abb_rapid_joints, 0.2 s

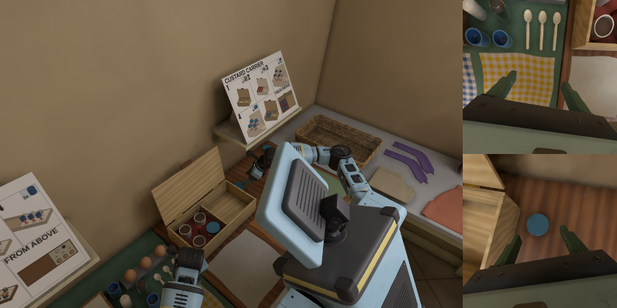R joints 123 51 -95 92 -100 55 -160, 661 -262 73, 49 23 -84, 43 -90 0, 78. L joints 112 69 -62 126 89 -98 45, 446 316 149, 21 -4 -98, -18 -98 0, 91. Torso joints 337. Base. Camera 15 581 1141, 51 -57 -65, -75 -67 0
T_ROB_R: MoveAbsJ [122.6,50.8,-94.6,92.4,-100.3,54.8,-160.1], vmax, fine, tool0;
T_ROB_R: g_MoveTo 77.9;
T_ROB_L: MoveAbsJ [112.0,69.4,-62.2,126.3,89.2,-98.2,45.3], vmax, fine, tool0;
T_ROB_L: g_MoveTo 90.5;
Set_torso [336.8];
Set_base [0.0,0.0,0.0];

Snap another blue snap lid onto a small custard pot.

T_ROB_R: MoveAbsJ [121.0,48.3,-94.8,89.4,-101.3,53.2,-159.9], vmax, fine, tool0;
Set_base [0.1,-0.1,0.0];
